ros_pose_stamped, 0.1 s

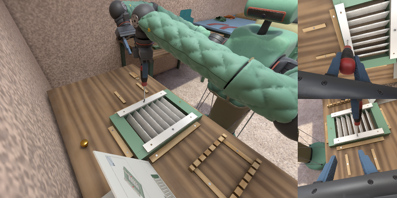R 676 -293 253, -6 66 -75, 100 9 0, 52. L 720 -126 221, 0 0 -100, 36 93 0, 29. Camera 990 320 532, -42 -62 -67, -84 54 3
right_pose: {position: {x: 0.6763, y: -0.2933, z: 0.2526}, orientation: {x: -0.631, y: -0.690, z: -0.237, w: 0.262}}
right_gripper: {position: 0.0522}
left_pose: {position: {x: 0.7198, y: -0.1262, z: 0.2212}, orientation: {x: -0.185, y: -0.983, z: 0.001, w: 0.002}}
left_gripper: {position: 0.0285}

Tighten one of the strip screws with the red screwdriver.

right_pose: {position: {x: 0.6766, y: -0.2933, z: 0.2520}, orientation: {x: -0.631, y: -0.691, z: -0.238, w: 0.262}}
left_pose: {position: {x: 0.7213, y: -0.1263, z: 0.2214}, orientation: {x: 0.052, y: -0.999, z: 0.001, w: 0.002}}
left_gripper: {position: 0.0000}
